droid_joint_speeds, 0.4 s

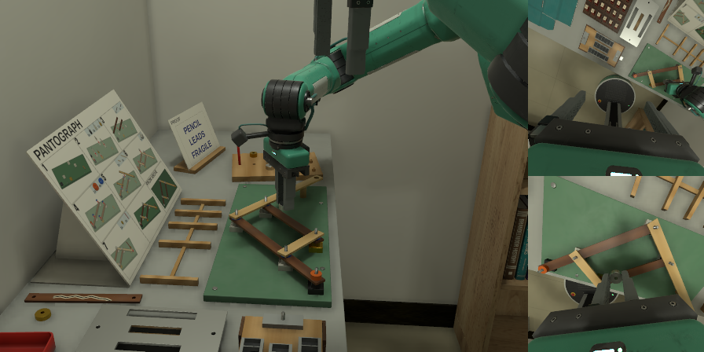R joints 44 48 -62 116 -120 95 -132, 478 -227 891, 0 -1 -100, 20 -98 1, 22. L joints 91 26 -65 108 100 -114 85, 493 73 1237, 0 0 -100, 0 -100 0, 110. Torso joints 718. Base. Camera 723 699 1361, -20 -90 -40, -98 21 0

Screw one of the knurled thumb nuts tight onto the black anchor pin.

[0.19, -0.54, -0.28, -0.09, -0.09, 0.16, -0.19, 1.00, 0.00, 0.00, 0.00, 0.00, 0.00, 0.00, 0.00, 0.00, 0.000, 0.000, 0.000, 0.000]
